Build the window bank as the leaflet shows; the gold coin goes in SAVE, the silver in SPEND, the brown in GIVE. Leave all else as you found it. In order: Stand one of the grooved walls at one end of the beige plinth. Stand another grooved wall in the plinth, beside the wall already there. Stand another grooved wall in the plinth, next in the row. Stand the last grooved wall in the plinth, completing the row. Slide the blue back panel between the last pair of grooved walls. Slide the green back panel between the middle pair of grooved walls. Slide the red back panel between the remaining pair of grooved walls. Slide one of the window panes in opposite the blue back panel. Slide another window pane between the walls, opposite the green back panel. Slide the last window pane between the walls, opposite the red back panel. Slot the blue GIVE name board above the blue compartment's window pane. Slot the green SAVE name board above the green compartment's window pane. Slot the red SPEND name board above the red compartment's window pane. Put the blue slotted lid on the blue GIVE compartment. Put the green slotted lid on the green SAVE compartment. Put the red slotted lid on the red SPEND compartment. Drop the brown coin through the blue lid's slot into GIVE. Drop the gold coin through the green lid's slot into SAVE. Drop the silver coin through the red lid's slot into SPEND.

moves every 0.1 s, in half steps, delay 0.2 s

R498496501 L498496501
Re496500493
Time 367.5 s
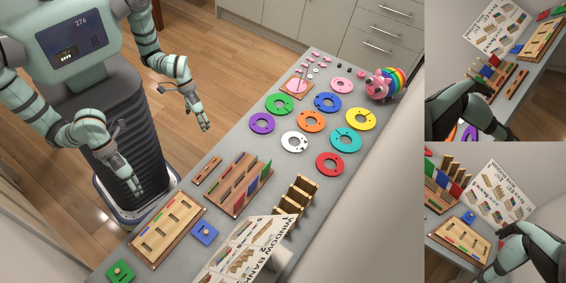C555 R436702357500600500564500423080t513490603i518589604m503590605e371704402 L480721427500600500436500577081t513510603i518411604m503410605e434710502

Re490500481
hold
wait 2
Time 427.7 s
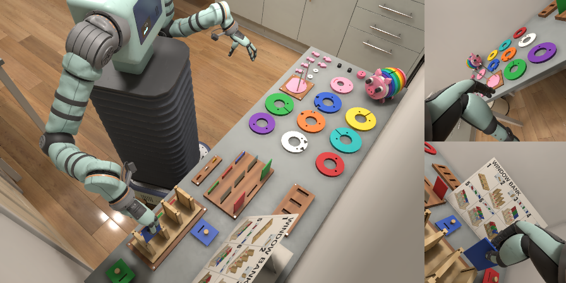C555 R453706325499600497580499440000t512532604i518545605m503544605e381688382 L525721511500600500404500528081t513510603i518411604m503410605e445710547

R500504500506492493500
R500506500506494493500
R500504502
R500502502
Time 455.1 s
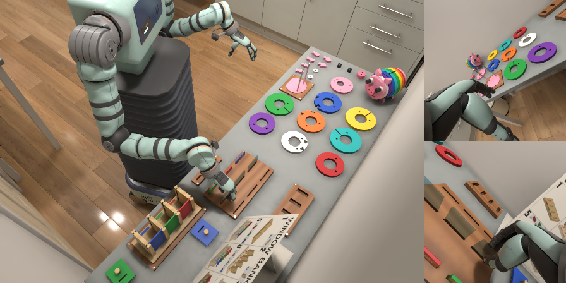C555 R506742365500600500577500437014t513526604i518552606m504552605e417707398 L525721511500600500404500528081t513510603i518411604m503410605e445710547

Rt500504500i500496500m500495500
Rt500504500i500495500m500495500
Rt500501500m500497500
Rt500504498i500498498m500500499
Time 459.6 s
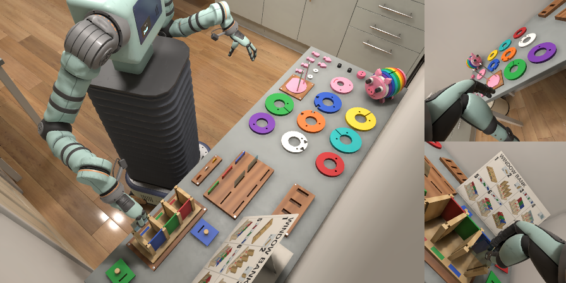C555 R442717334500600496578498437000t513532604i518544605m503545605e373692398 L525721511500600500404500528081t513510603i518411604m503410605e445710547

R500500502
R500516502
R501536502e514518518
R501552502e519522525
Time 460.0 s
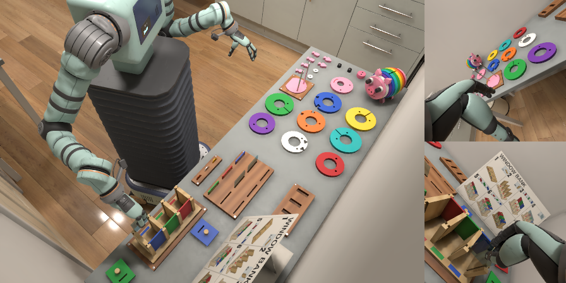C555 R442717334500600496578498437000t513532604i518544605m503545605e373693399 L525721511500600500404500528081t513510603i518411604m503410605e445710547

R501560502e519520525
R500560502e517518523
R500554502e514516518
R501536502e512510511
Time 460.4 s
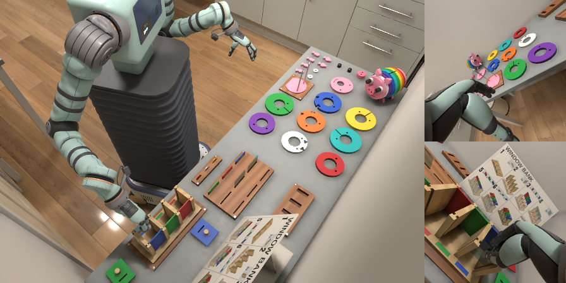C555 R442728334500600496578498437000t513532604i518544605m503545605e377697404 L525721511500600500404500528081t513510603i518411604m503410605e445710547

R500520502500500500500e508506508
R500508502
hold
hold
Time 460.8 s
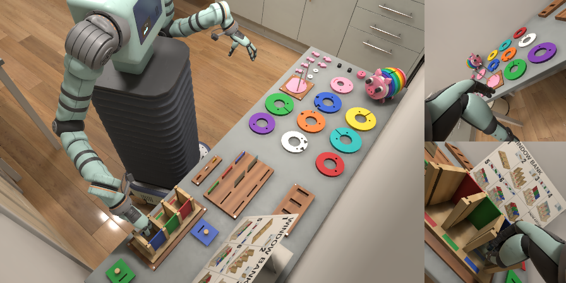C555 R442738334500600496578498437000t513532604i518544605m503545605e379699407 L525721511500600500404500528081t513510603i518411604m503410605e445710547

Rt500506499i500496499
Rt500502500i500499500m500499500
R500494500t500499500i500501500m500501500
Rm500501500
Rt500498499i500502499m500502499
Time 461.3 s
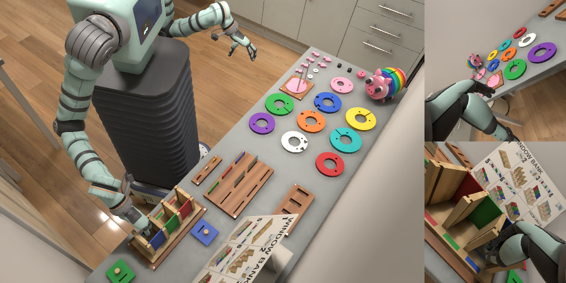C555 R442738334500600496578498437001t513531605i518545606m503545605e379699407 L525721511500600500404500528081t513510603i518411604m503410605e445710547

Rt500498500i500503500m500503500
Rt500494500i500507500m500507500
Rt500495500
Rt500497500
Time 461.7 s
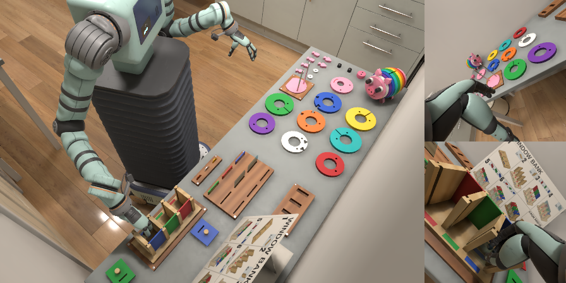C555 R442738334500600496578498437006t512529604i518548605m503548605e379699407 L525721511500600500404500528081t513510603i518411604m503410605e445710547

R501494502i500502500
R501478502m500501500
R501456502
R507430506
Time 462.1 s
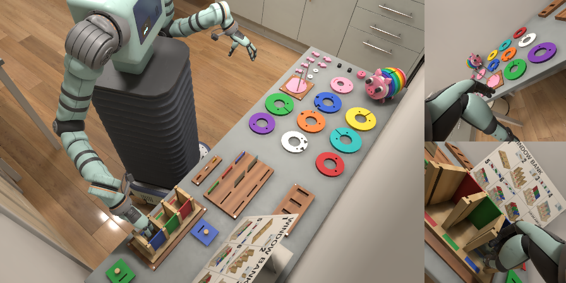C555 R442737334500600496578498437015t512525604i518553605m503553605e379699407 L525721511500600500404500528081t513510603i518411604m503410605e445710547

R518414511
R540422522502500500500
R561438536e527502467
R579460546501500502500e545514474
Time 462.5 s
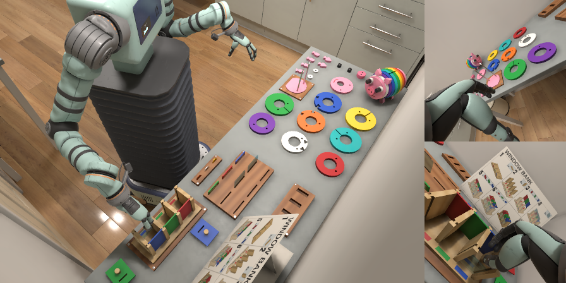C555 R445722336499600496578498437015t512525604i518553605m503554605e376696402 L525721511500600500404500528081t513510603i518411604m503410605e445710547

R588480551503500503500e557520477
R590496553505500503500e566524483
R589506555505500503500e572526491
R589510557506500501500e574526500
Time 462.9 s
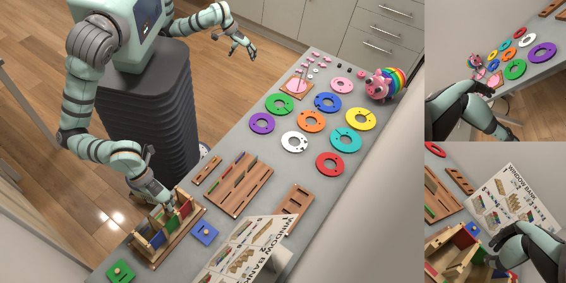C555 R462715346497600498578501437015t512525604i518553605m503554605e385698396 L525721511500600500404500528081t513510603i518411604m503410605e445710547

R587508558e574524508
R587504558
R587504558499500496500
R587506558
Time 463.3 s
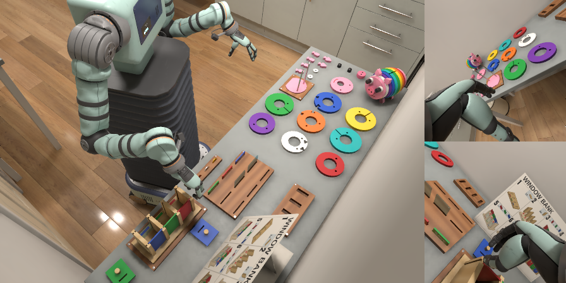C555 R482718358496600501577504437015t512525604i518553605m503554605e402704396 L525721511500600500404500528081t513510603i518411604m503410605e445710547

R587510558499500496500
R585518556
R582528551
R571542544501500496500
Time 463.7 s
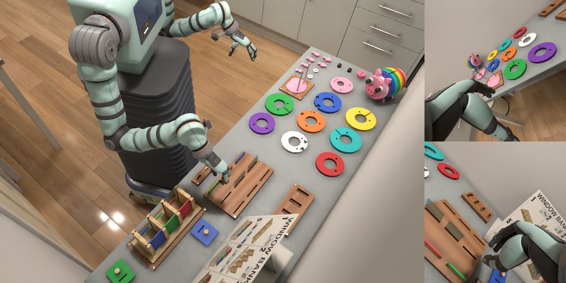C555 R502720371498600500577501436015t512525604i518553605m503554605e418707400 L525721511500600500404500528081t513510603i518411604m503410605e445710547

R557554537
R534560523
R512560509
R500550500
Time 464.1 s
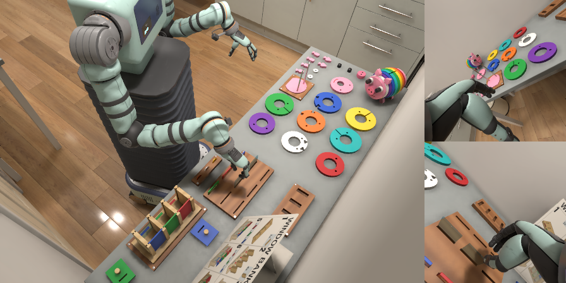C555 R517731380499600500577501436015t512525604i518553605m503554605e428708404 L525721511500600500404500528081t513510603i518411604m503410605e445710547

R496532499
R496514499
hold
hold
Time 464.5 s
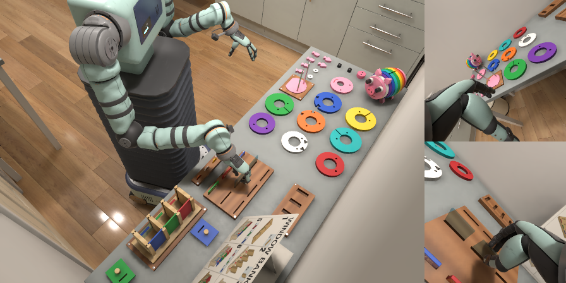C555 R518741381500600500577501436015t512525604i518553605m503554605e427708403 L525721511500600500404500528081t513510603i518411604m503410605e445710547

hold
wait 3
R496496499
hold
hold
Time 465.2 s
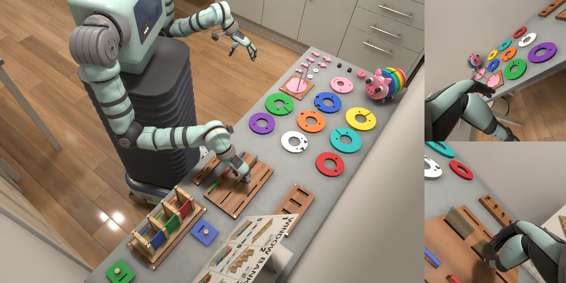C555 R518741380500600501577500436015t512525604i518553605m503554605e427708403 L525721511500600500404500528081t513510603i518411604m503410605e445710547

hold
R500500502t500504500i500496500m500495500
hold
Rt500504500i500496500m500495500
R498498501t500504500i500495500m500495500
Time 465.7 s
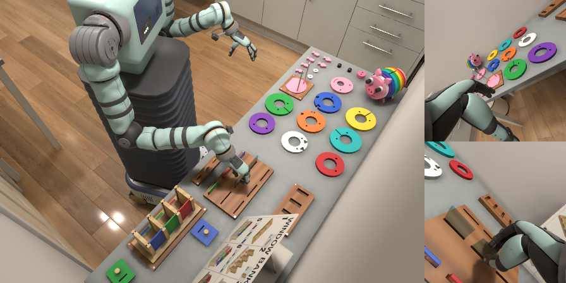C555 R518742380500600501577500436012t512527604i518552605m503552605e426708403 L525721511500600500404500528081t513510603i518411604m503410605e445710547

Rm500495500
Rt500504500i500495500m500495500
Rt500504500i500495500m500495500
Rt500502499i500499499m500499499
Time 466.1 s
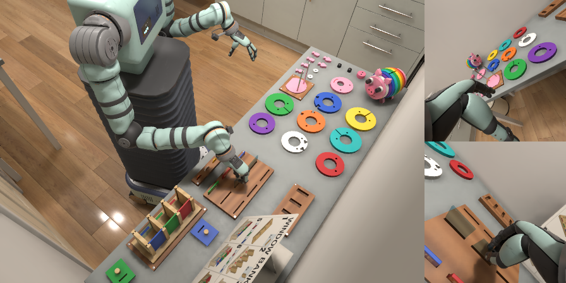C555 R518742381500600501577500436003t513531604i518546605m503546606e426708403 L525721511500600500404500528081t513510603i518411604m503410605e445710547

Rt501506498i499497498m500498498
R498498500t501509496i499496497m501497497
hold
R498494500t501509497i500495498
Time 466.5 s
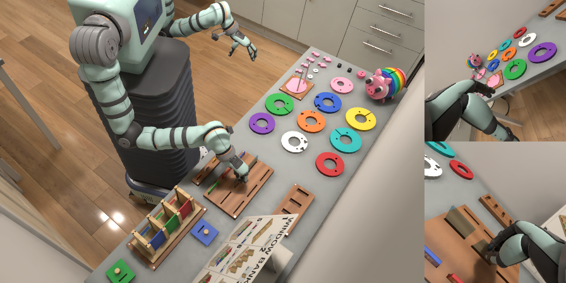C555 R518742380500600501577500436001t513532604i518545605m503545605e426708403 L525721511500600500404500528081t513510603i518411604m503410605e445710547

R498478501m500496499e501498494
R498458501
R487440495498500500500
R472428489497500497500
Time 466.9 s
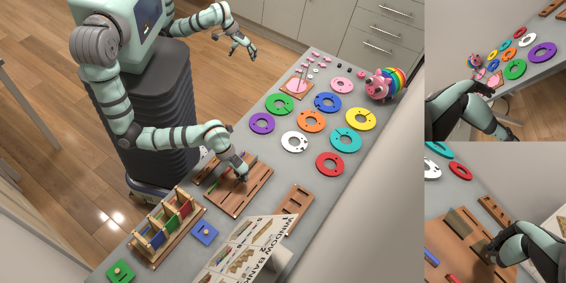C555 R517739380500600500577500436000t513532604i518545605m504545605e426708403 L525721511500600500404500528081t513510603i518411604m503410605e445710547

R451428482495500495500
R432432473495500495500
R422442464495500495500
R417456461e433492481
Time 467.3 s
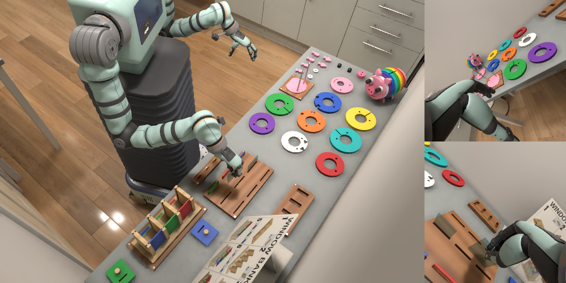C555 R510724377503600498577496437000t513533604i518545605m504545606e423708403 L525721511500600500404500528081t513510603i518411604m503410605e445710547

R414466456
R413472454
R413480454
R414484454501500502500
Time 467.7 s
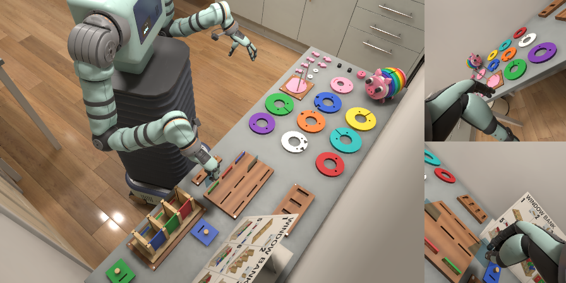C555 R491715368505600496577494437000t513533604i518545605m504545606e409706400 L525721511500600500404500528081t513510603i518411604m503410605e445710547

R413488454501500504500
R413490452
R415494452501500502500
R418498455
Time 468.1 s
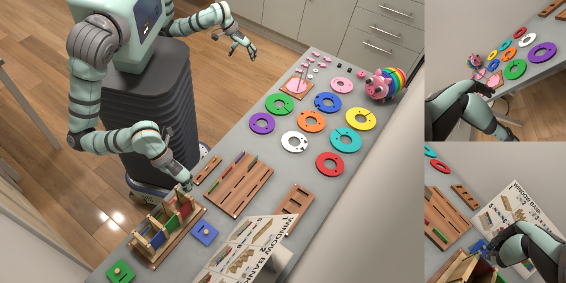C555 R472712357504600497577495437000t513533604i518545605m504545606e392701397 L525721511500600500404500528081t513510603i518411604m503410605e445710547

R431500462
R447500473e466486514
R467502484
R483504492
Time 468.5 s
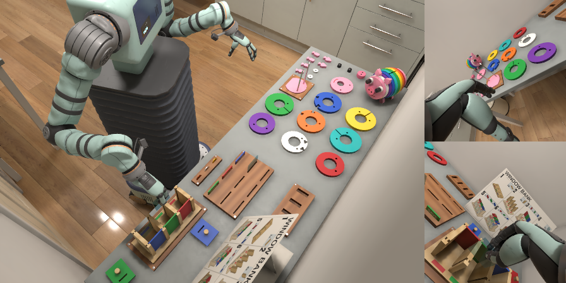C555 R455712348503600498578496437000t513533604i518545605m504545606e377694397 L525721511500600500404500528081t513510603i518411604m503410605e445710547

R495502497
hold
hold
hold
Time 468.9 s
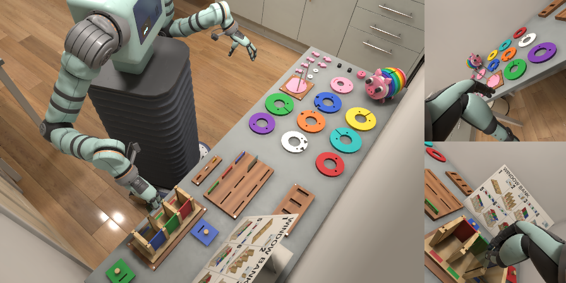C555 R451714346503600498577496437000t513533604i518545605m504545606e374693399 L525721511500600500404500528081t513510603i518411604m503410605e445710547

Rm500495497
hold
R503498503
hold
R501496502
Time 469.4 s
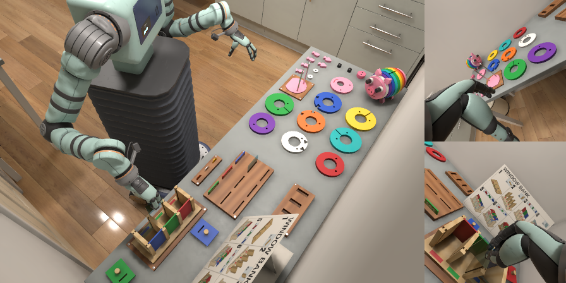C555 R451714346503600498577496437000t513532604i518545605m503544605e374693399 L525721511500600500404500528081t513510603i518411604m503410605e445710547

hold
hold
R500498500500494500500
R500500500502488500500
R500502502502488500500
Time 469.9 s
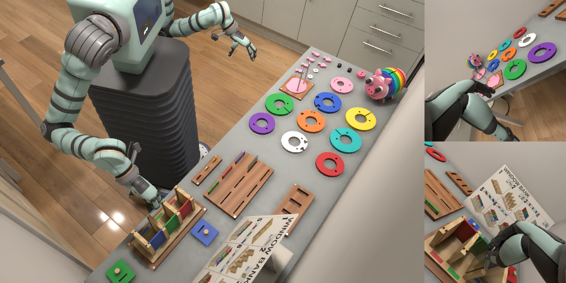C555 R452714346503600498578496437000t513532604i518545605m503544605e374693399 L525721511500600500404500528081t513510603i518411604m503410605e445710547

R500502502500490502500
R500502502
R500502502500498500500
R500502502
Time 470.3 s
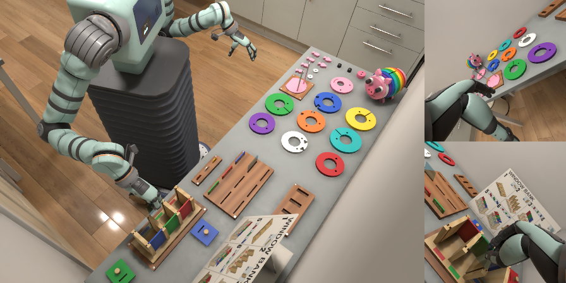C555 R452715346502600499583497444000t513532604i518545605m503544605e373692398 L525721511500600500404500528081t513510603i518411604m503410605e445710547

R502502500
R502502500
R500504502
R500502502
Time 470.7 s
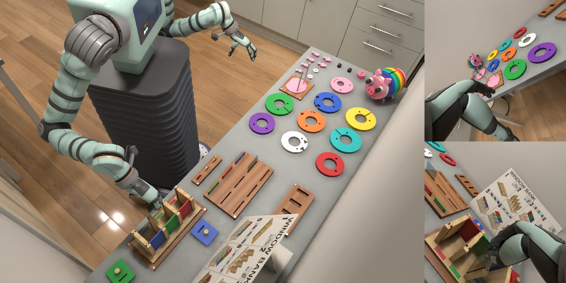C555 R452716346502600499583497444000t513532604i518545605m503544605e373692398 L525721511500600500404500528081t513510603i518411604m503410605e445710547

hold
hold
R501516502
R501538502t499508497m501497498
R500554502
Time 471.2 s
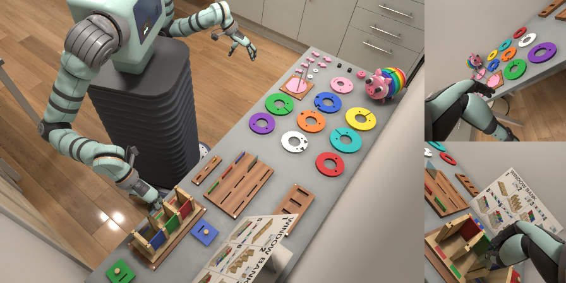C555 R452717346502600499583497444000t513532604i518545605m503544605e373692399 L525721511500600500404500528081t513510603i518411604m503410605e445710547

R500562500
R502560500e518520529
R501554502
R501538502
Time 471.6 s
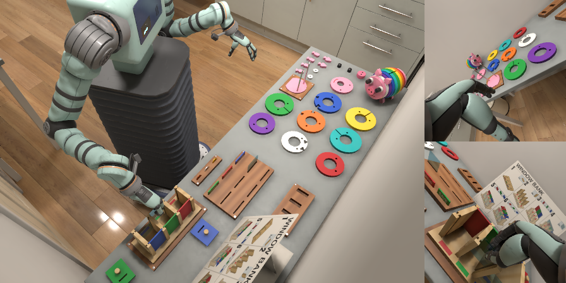C555 R452728346503600499583497444000t513532604i518545605m504544605e375696404 L525721511500600500404500528081t513510603i518411604m503410605e445710547

R500522502
R500510500
hold
hold
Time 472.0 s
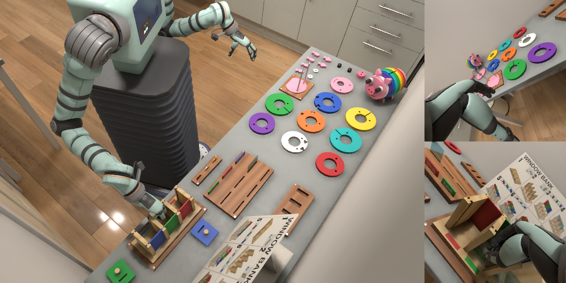C555 R452738346502600499583497444000t513532604i518545605m504544605e377698408 L525721511500600500404500528081t513510603i518411604m503410605e445710547

Rt500506498i499497499m500497499
R500496500t500502500i500499500m500499500
Rt500499500i500501500m500501500
Rt500499500m500501500
Rt500498500i500502500m500502500
Rt500498500i500503500m500503500
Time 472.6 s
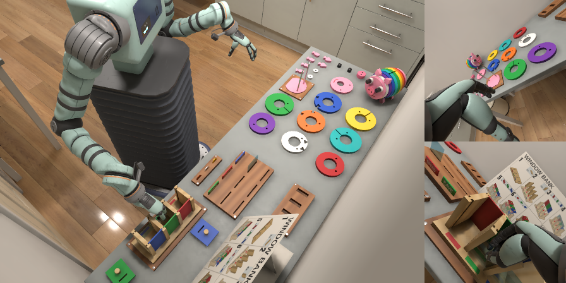C555 R452738346502600499583497444002t513531604i518546605m504545605e378698408 L525721511500600500404500528081t513510603i518411604m503410605e445710547

Rt500495500i500505500m500507500
Ri500505500
Ri500504500
R501494502m500502500
R501478502
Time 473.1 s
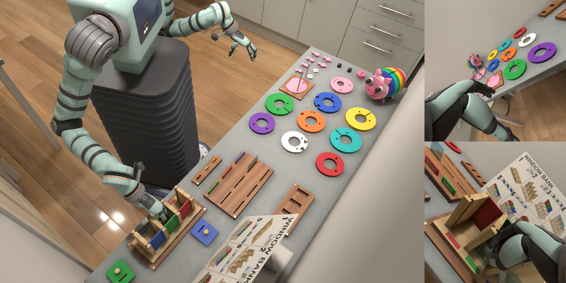C555 R452738346502600499583497444011t513527604i518551605m504551605e378698408 L525721511500600500404500528081t513510603i518411604m503410605e445710547

R500458502i500501500
R503436503
R511420505502502500500e496488468
R530426513501502502500e513496462
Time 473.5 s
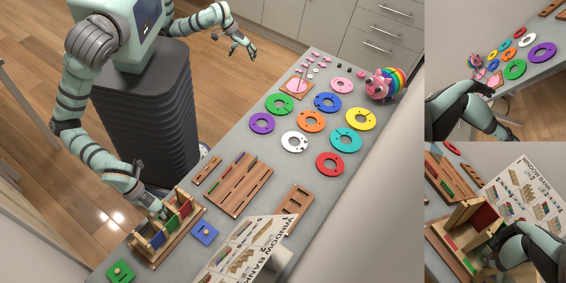C555 R452734346502600499583497444015t513526604i518553605m504553605e376697406 L525721511500600500404500528081t513510603i518411604m503410605e445710547

R553442527503502505500e533504459
R571460538505504505500e553514461
R583476547505504505500
R588488553503504505500
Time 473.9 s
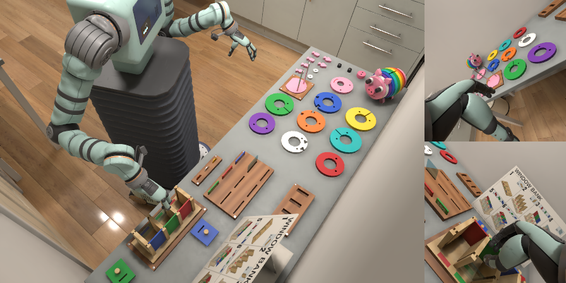C555 R458719349500600500582500443015t513526604i518554605m504553605e379696398 L525721511500600500404500528081t513510603i518411604m503410605e445710547

R588494554
R585496556502502500500
R583500557
R583504557500502498500
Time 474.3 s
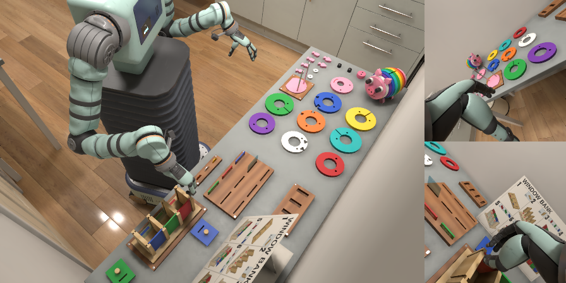C555 R477716360497600502580504441015t513526604i518554605m504553605e396701393 L525721511500600500404500528081t513510603i518411604m503410605e445710547

R583504557499502498500
R581506557499502498500
R581508557499502498500
R581512557499502498500
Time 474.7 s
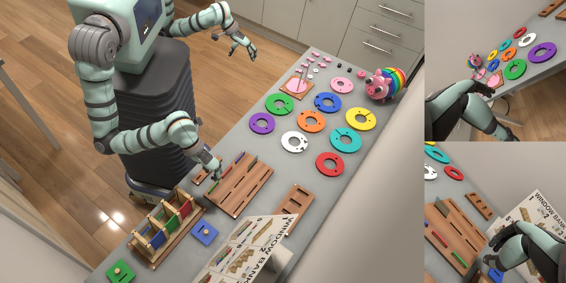C555 R496717373497600502579503439015t513526604i518554605m504553605e414706396 L525721511500600500404500528081t513510603i518411604m503410605e445710547

R581516557499502496500
R577522554
R574530551499500498500
R563540544499502498500e541490500
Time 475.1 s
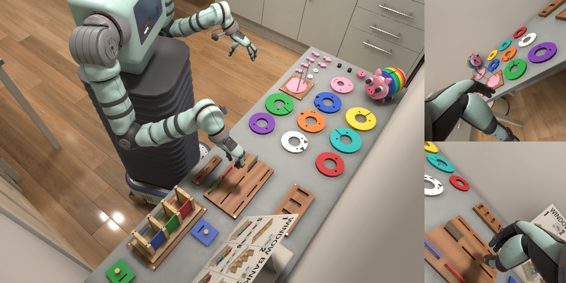C555 R514721385499600501578502438015t513526604i518554605m504553605e429707402 L525721511500600500404500528081t513510603i518411604m503410605e445710547

R549550535e529490493
R527556517e510496494
R507558506e494500492
R496546501
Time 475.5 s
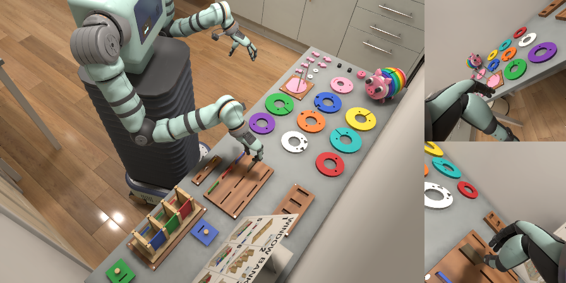C555 R529730395499600500577500437015t513526604i518554605m504553605e439705404 L525721511500600500404500528081t513510603i518411604m503410605e445710547

R496530499
R496514499500500500500
hold
R498498500
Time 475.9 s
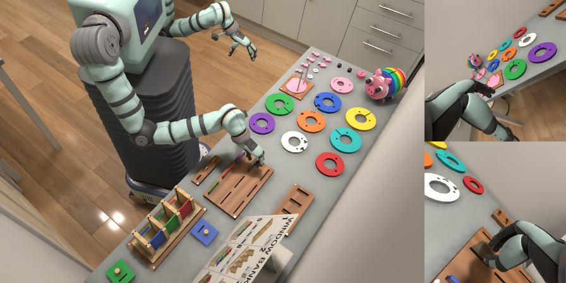C555 R530740396500600500577500437015t513526604i518554605m504553605e438705403 L525721511500600500404500528081t513510603i518411604m503410605e445710547

hold
Rt500502500i500498500m499498500
R498498500t500504500i500496500m499496500
R496500499m500496500
Rt500504500i500496500m500495500
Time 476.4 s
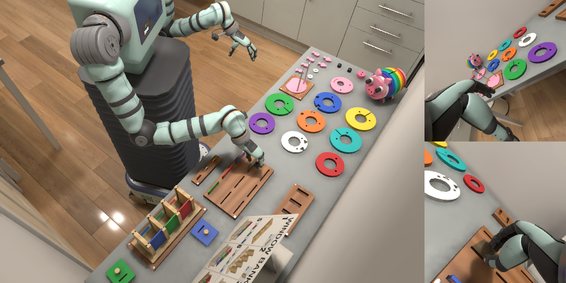C555 R530741396500600500577500437014t513526604i518553605m504553605e438705403 L525721511500600500404500528081t513510603i518411604m503410605e445710547

Rt500503500i500496500m500495500
Rt500503500i500496500m500495500
Rt500503500i500496500m500495500
Rt500501500i500495500m500499500
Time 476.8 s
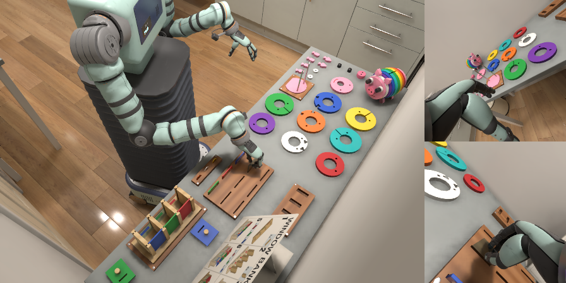C555 R530742395500600500577500437005t513530604i518548605m503547605e438705402 L525721511500600500404500528081t513510603i518411604m503410605e445710547

hold
Rt500505499i499498499m500498499
Rt501509497i499497498m500497498
Rt501511496i499496497m500496498
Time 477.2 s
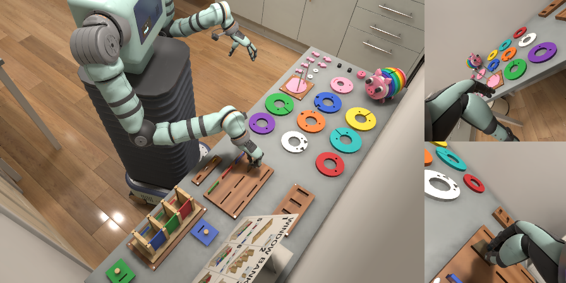C555 R530742395500600500577500437002t513530605i518545606m503545606e438705402 L525721511500600500404500528081t513510603i518411604m503410605e445710547

R500494502i500495498
R498478501t501509497i500494498m501495498
R496458499
R485440494
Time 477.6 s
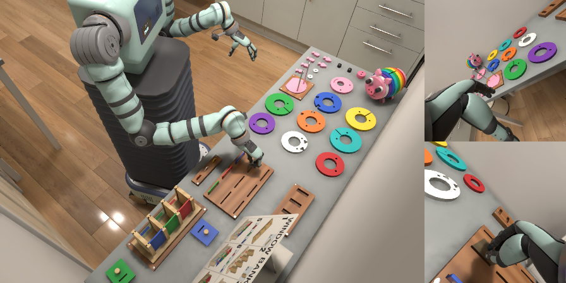C555 R530742396500600500577500437000t513532604i518545605m503545605e438705403 L525721511500600500404500528081t513510603i518411604m503410605e445710547

R470432487
R449434473498500500500e469506492
R430440464e452506486
R418450457499500498500
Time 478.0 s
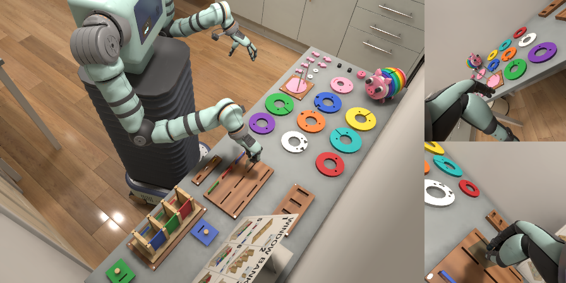C555 R527730394500600500578500437000t513532604i518545605m504544605e437706404 L525721511500600500404500528081t513510603i518411604m503410605e445710547

R413460454
R411470453
R411476451498502501500
R411480451
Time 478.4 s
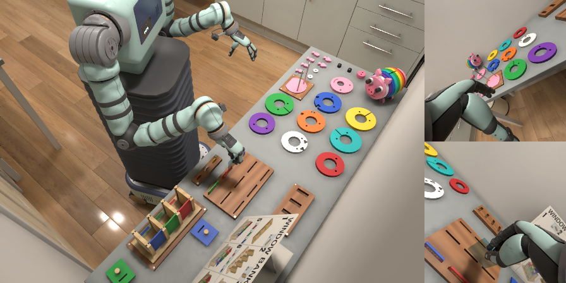C555 R510719385502600499578498437000t513532604i518545605m504544605e424707401 L525721511500600500404500528081t513510603i518411604m503410605e445710547

R409484451498500500500e411482476
R407486450
R409486451
R411488451
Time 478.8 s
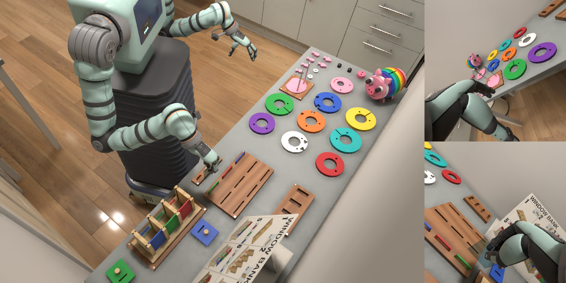C555 R490715374502600498577497437000t513532604i518545605m504544605e406705397 L525721511500600500404500528081t513510603i518411604m503410605e445710547

R416490455
R429494462
R444496470
R464500481
